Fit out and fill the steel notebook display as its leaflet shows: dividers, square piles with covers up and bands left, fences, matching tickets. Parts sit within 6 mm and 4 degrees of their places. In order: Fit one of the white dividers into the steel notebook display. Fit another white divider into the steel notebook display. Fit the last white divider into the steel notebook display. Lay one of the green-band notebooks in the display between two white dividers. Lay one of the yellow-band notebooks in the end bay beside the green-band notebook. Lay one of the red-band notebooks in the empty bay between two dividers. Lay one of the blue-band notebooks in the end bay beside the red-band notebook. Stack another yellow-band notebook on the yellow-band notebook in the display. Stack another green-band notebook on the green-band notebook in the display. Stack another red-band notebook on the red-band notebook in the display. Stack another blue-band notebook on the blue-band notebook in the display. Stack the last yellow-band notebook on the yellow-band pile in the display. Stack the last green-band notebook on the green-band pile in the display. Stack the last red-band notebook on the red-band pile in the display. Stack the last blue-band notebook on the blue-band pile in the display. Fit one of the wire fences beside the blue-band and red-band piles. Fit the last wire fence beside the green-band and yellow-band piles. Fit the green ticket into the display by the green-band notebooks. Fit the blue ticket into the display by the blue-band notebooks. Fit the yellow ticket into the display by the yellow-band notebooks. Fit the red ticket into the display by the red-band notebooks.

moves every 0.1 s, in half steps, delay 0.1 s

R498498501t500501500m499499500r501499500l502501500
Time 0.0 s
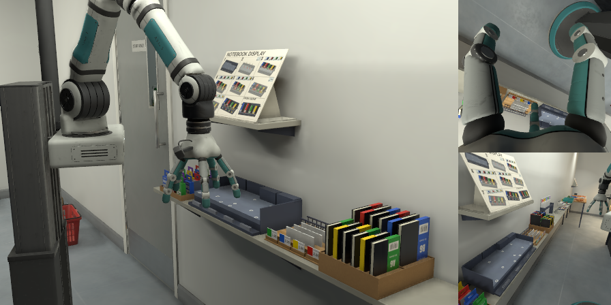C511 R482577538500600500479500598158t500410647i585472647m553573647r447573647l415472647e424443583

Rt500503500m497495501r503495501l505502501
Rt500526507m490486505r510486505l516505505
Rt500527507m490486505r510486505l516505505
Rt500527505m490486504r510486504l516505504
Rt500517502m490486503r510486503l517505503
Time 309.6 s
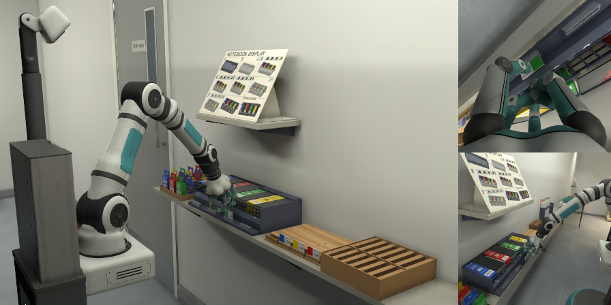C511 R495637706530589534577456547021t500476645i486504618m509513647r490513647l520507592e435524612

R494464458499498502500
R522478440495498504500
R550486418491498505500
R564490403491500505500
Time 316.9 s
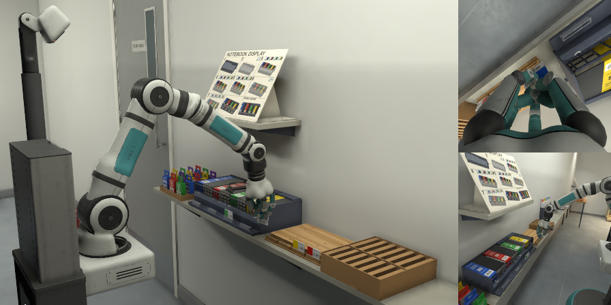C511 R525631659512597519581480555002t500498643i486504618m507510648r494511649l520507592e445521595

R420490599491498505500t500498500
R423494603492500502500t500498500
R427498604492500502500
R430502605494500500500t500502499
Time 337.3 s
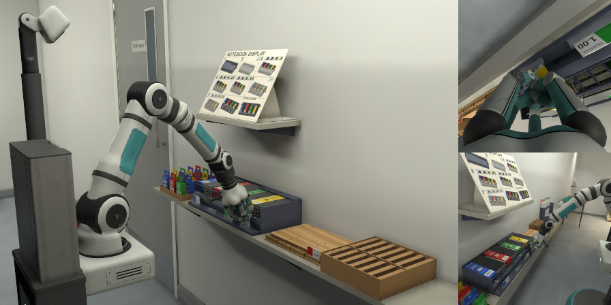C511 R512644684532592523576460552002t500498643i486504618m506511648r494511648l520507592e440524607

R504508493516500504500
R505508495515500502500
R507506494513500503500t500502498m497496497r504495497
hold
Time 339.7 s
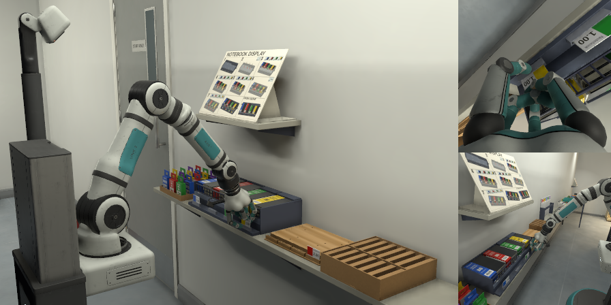C511 R513645683529589536577456546020t500477645i486504618m508512648r491514646l520507592e442523604

R497492497m500500499r498501501
R497494497r499497500
R497496497r501494499
R497492497m501501500r502496499
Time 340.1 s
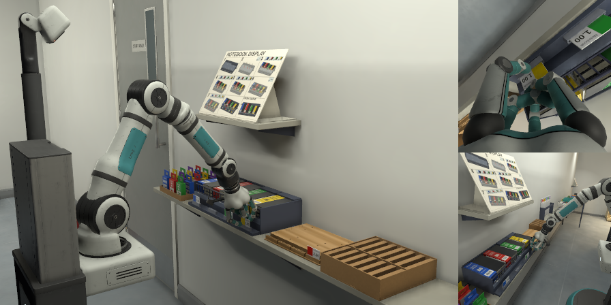C511 R512644683529589536577456547022t500476645i486504618m507511647r489516648l520507592e441522604

R499486496
R499476496m502501499
R499468498
R499476498
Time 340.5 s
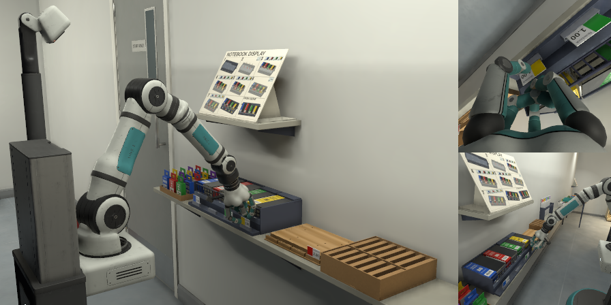C511 R512641683529589536577456547021t500476645i486504618m508512647r490513647l520507592e440521602

hold
hold
hold
R485476485
R474456474498500501500
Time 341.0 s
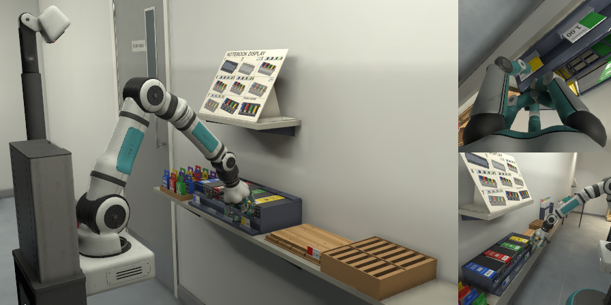C511 R512638683529589535577457547021t500476645i486504618m509513646r490513647l520507592e439521601

R489460460497498503500
R516480448494498508500
R550494428490500509500
R572502409488500508500
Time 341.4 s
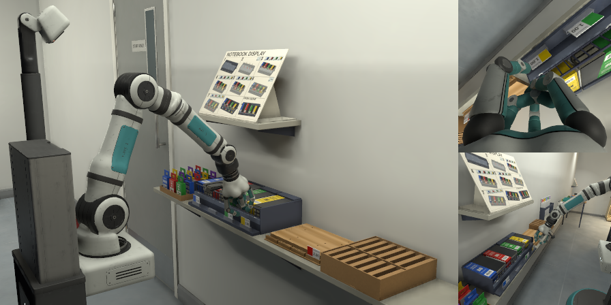C511 R512631673525591533578461549021t500476645i486504618m510513646r490513647l520507592e435517595

R582504400491500507500
R584502401493502506500
R587504403495502504500
R587504405496502501500
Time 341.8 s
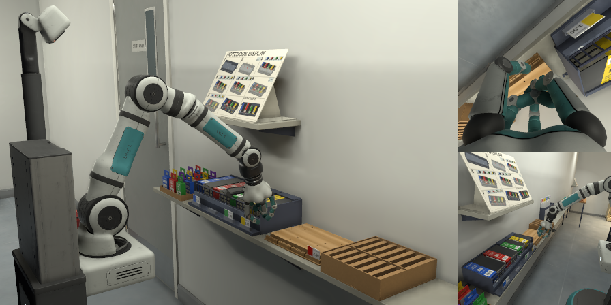C511 R528632654521594527580468551021t500476645i486504618m510513646r490513647l520507592e442519591

R587502403
R587502403498500501500
R586504401
R583506404501502498500
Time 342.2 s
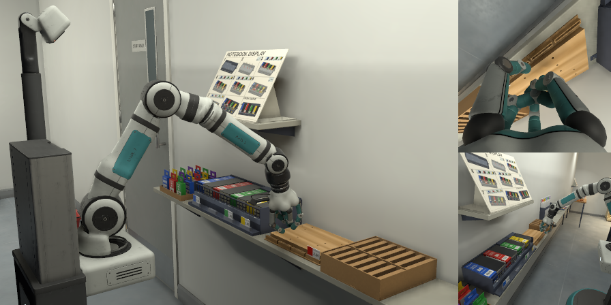C511 R550634630519595526581470551021t500476645i486504618m510513646r490513647l520507592e452522587

R574506415
R557506430501500496500
R532504460
R509500487
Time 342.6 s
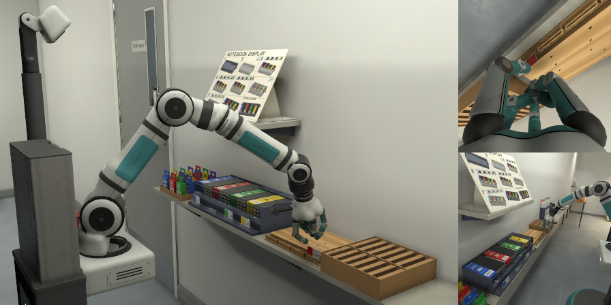C511 R564635614521594527580468550021t500476645i486504618m510513646r490513647l520507592e462528581

hold
hold
hold
hold
R498498501
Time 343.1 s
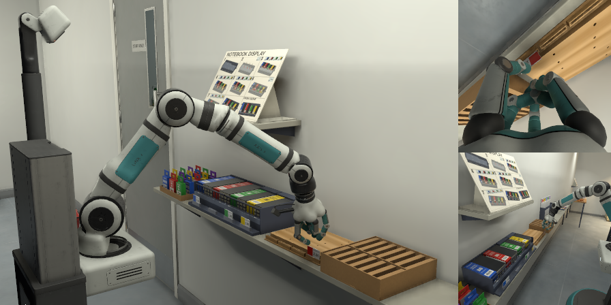C511 R565635613522594526580467550021t500476645i486504618m510513646r490513647l520507592e463528581

hold
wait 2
R498516499t500502499
R498532499
R498534501
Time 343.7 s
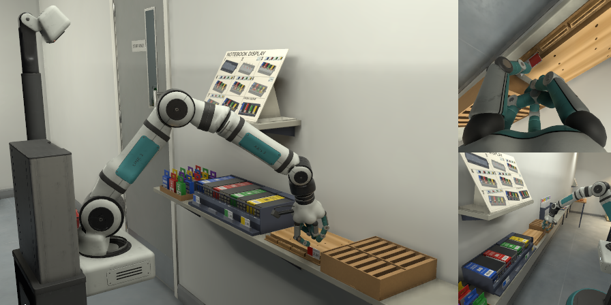C511 R565638613521594526580468550021t500477644i486504618m510513646r490513647l520507592e464528581

R498524501t500501499
R498520499t500501499
R498520499
R499520498
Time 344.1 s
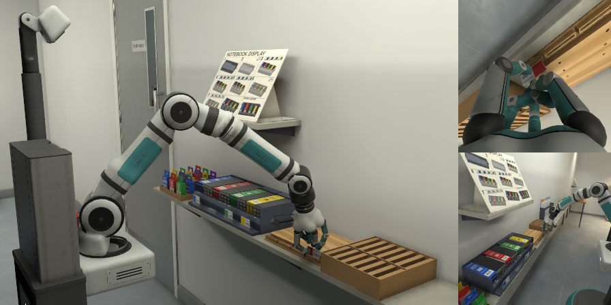C511 R565644613522594526580468550020t500478643i486504618m510513646r490513647l520507592e466530581

R499516498
R498510499
hold
hold
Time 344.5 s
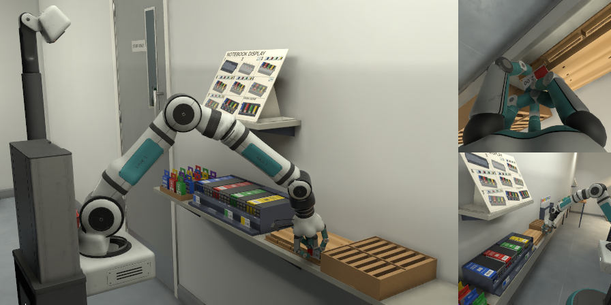C511 R565647613522594526580468550019t500479643i486504618m510513646r490513647l520507592e468532582

hold
Rt500502502m498498500r502498500
hold
Rt500502502r502498500
Rt500502502m498498500r502498500
Rt500502502m498498500r502498500
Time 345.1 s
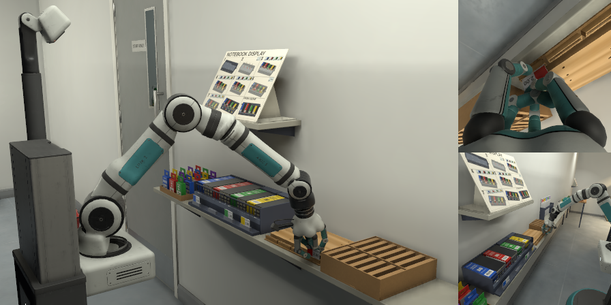C511 R565647613522594526580467550015t500480645i486504618m508511646r492511647l520507592e468532582

Rt500502502r502498500
Rt500504500m498498500r502497499
Rt500506499m498498500r502497499
Rt500508497r503497498
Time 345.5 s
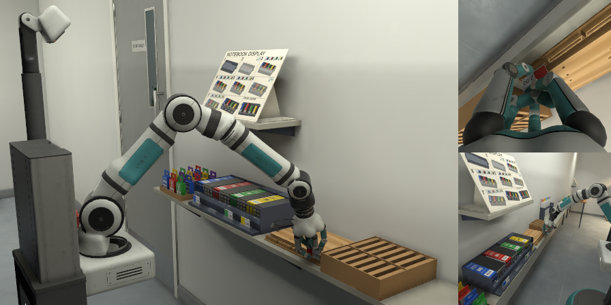C511 R565647613522594526580467550011t500483647i486504618m507509647r493509647l520507592e468532582

Rt500508497m497497499r503497498
Rt500508496m497497498
Rt500508496m497497498r503497498
Rt500509495
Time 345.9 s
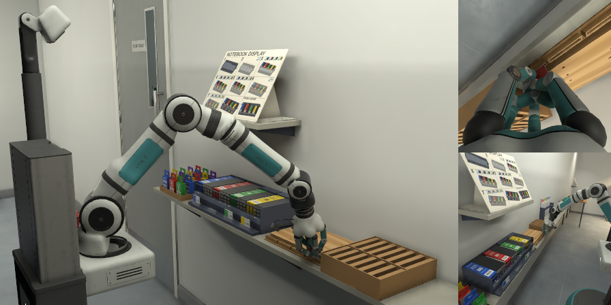C511 R565647613522594526580467550003t500492644i486504618m506507647r493508647l520507592e468532582

Rt500509495
Rm496496498r504497498
Rt500509495m496496497r505497498
Rr505497497
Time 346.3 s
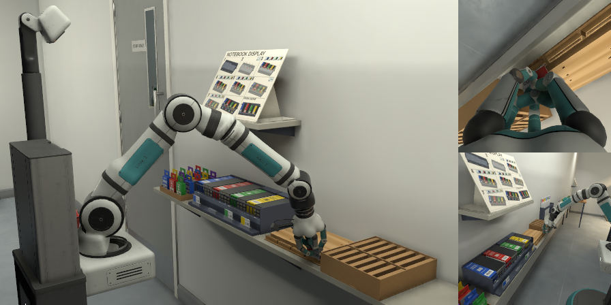C511 R565647613522594526580467550002t500495643i486504618m506508647r493508647l520507592e468532582

R500496500t500509495
R500480500r505496497
R498462499m496496497
R498452499
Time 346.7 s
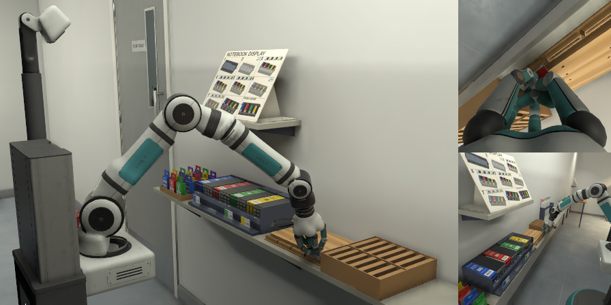C511 R565646613522594526580468550002t500497643i486504618m506510648r494510648l520507592e467531581

R499454498
R499472498
hold
hold
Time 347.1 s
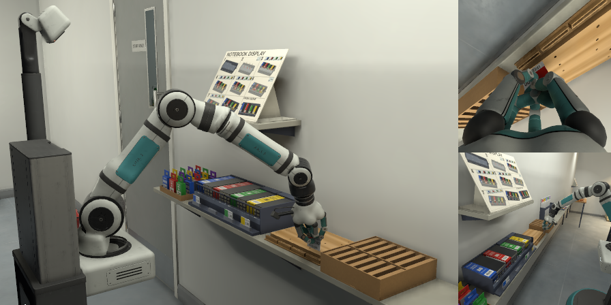C511 R565638613522594526580467550002t500497643i486504618m506510648r494510648l520507592e464529581

R474488532497500505500
R446476565494498510500
R428470585492498508500
R420472593490498509500
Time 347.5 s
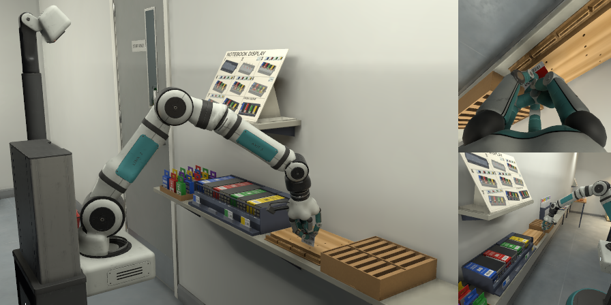C511 R559635620518595525581471551002t500498643i486504618m506511648r494511648l520507592e461527584

R415472597491498511500
R415474597490500509500
R414474595491500507500
R413474595491500505500
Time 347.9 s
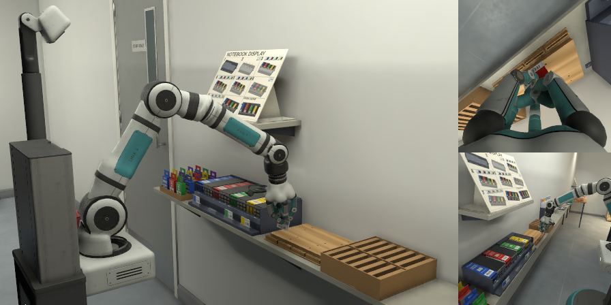C511 R541630641512598517582481554002t500498643i486504618m506511648r494511648l520507592e451523591

R413478595492500502500
R415482597494500502500
R418486600496500499500
R419492602495500497500
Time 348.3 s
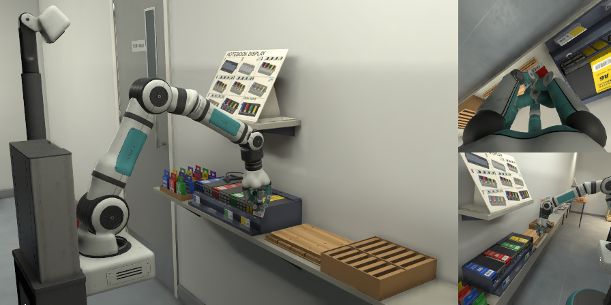C511 R522625663510599511583486555002t500498643i486504618m506511648r494511648l520507592e443521597

R420498601496500495500
R423500603500502492500
R423504603502502491500
R423508605504500491500
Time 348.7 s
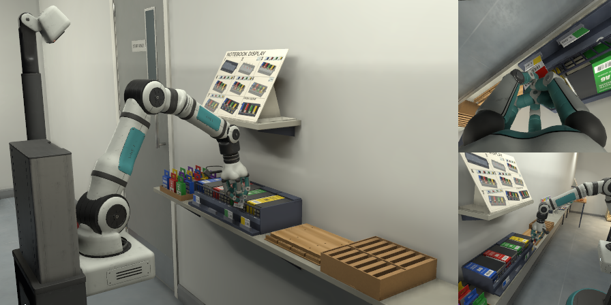C511 R504624686515599507582484554002t500498643i486504618m506511648r494511648l520507592e438523607

R425512604505500488500
R430516605506500486500
R436526605510500485500
R444536603513498486500
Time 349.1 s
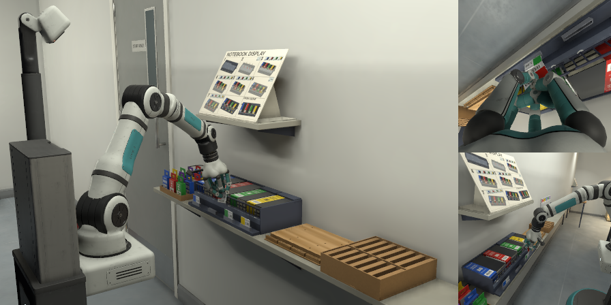C511 R488627710524597509581475553002t500498643i486504618m506511648r494511648l520507592e433528619

R458540593513498486500
R471540575511498489500
R485524542509498493500
hold
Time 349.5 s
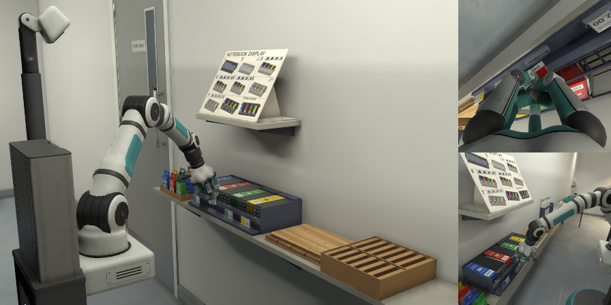C511 R479636731533593517577463552002t500498643i486504618m506511648r494511648l520507592e430537631

hold
R501496496
hold
hold
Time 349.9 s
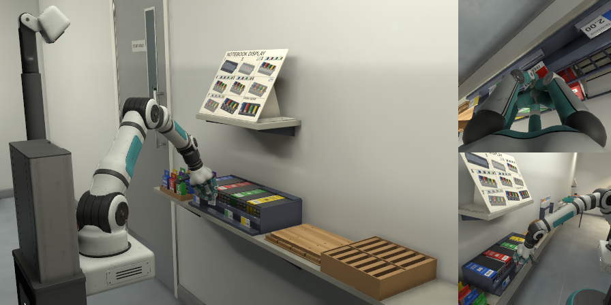C511 R478637733534592519576461551002t500498643i486504618m506511648r494511648l520507592e430537632

R501498496
R503498495
hold
hold
hold
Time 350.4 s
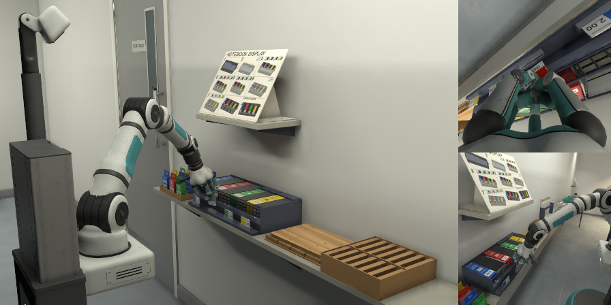C511 R479637733534592519576461551002t500498643i486504618m506511648r494511648l520507592e430537632

R501510498499498498500
R502520499498496499500
R502518499
R502508499
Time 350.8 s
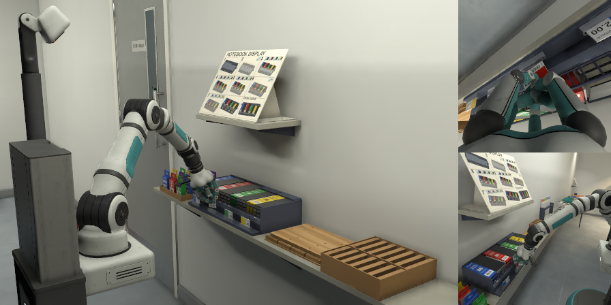C511 R479640733534592518575461553002t500498643i486504618m506511648r494511648l520507592e430538633

R502504499
R502502499
R502502499
R500502500
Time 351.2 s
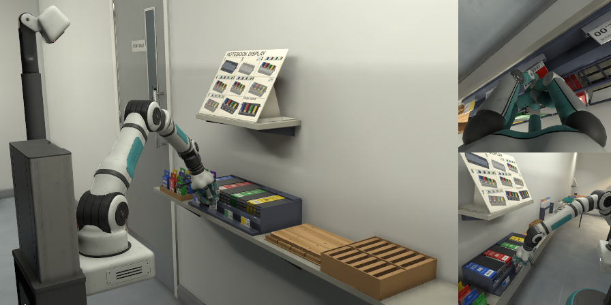C511 R480642734534592518575461553002t500498643i486504618m506511648r494511648l520507592e431540634

R496502501502500499500
R494502502504500501500
hold
R498498499
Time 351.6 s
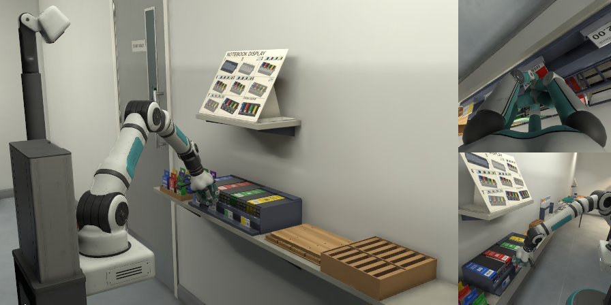C511 R479643734534592520575461553002t500498643i486504618m506511648r494511648l520507592e431540634

hold
hold
R500504494509500504500
R504510491516502506500
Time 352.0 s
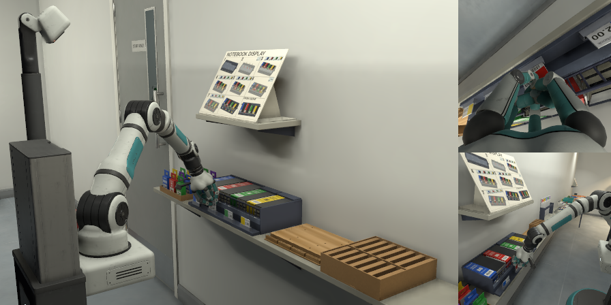C511 R479643734534592521576460552002t500498642i486504618m506511648r494511648l520507592e431540634

R506510492518502505500
R507510494518500503500
R505504495513500503500t500503498
R503502497504500501500t500502498
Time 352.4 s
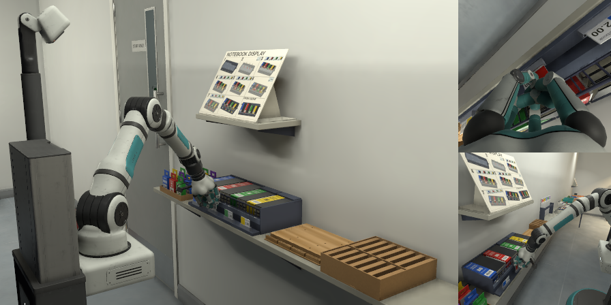C511 R479646733531590532578457546002t500498642i486504618m506511648r494511648l520507592e432537631

Rm497495497
hold
Rt500496501m502502500r498502500
Rt500495501
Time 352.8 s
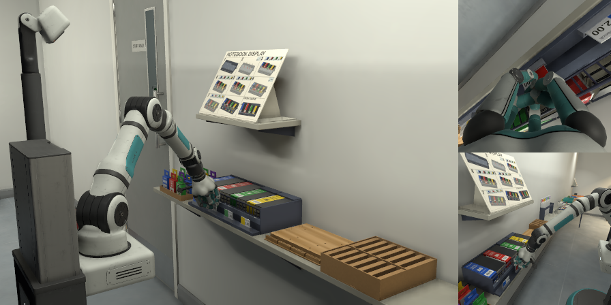C511 R480646733531589533578457546003t500496643i486504618m507510648r494510648l520507592e432537630

Rr498502500
Rt500495501r498502500
Rt500495501r498502500
Rt500495501
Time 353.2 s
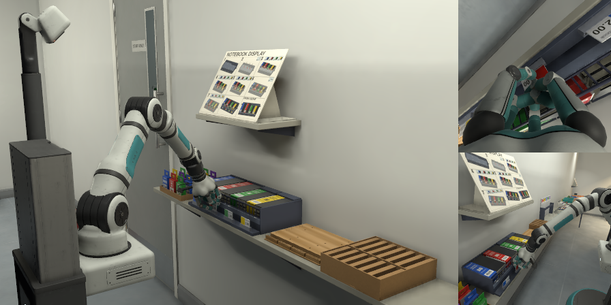C511 R480646734531589533578457546010t500490644i486504618m509512648r492512648l520507592e432537631

Rt500495501r498502500
Rt500495501
Rt500495501r498502500
Rt500495501
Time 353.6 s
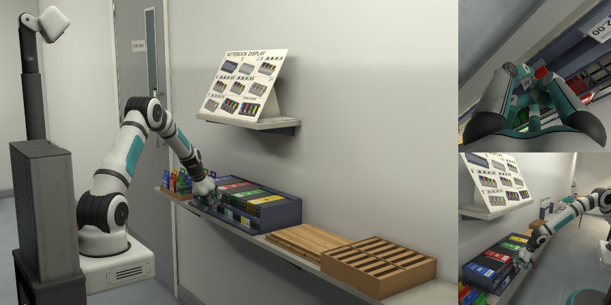C511 R480646733531589533578457546015t500484645i486504618m509512648r491512647l520507592e432537631

Rt500495500r499503500
Rt500495500
Rt500495500r500503500
R499496498r500504501
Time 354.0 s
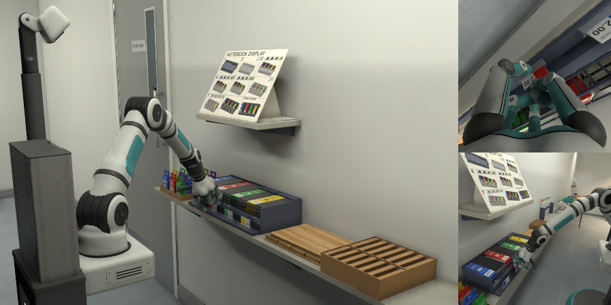C511 R480646733531589533578457546019t500478645i486504618m509512648r490512646l520507592e432537630

R499490498
R499482498r500505502
Rr500503502
R497492497m500501499r500499500
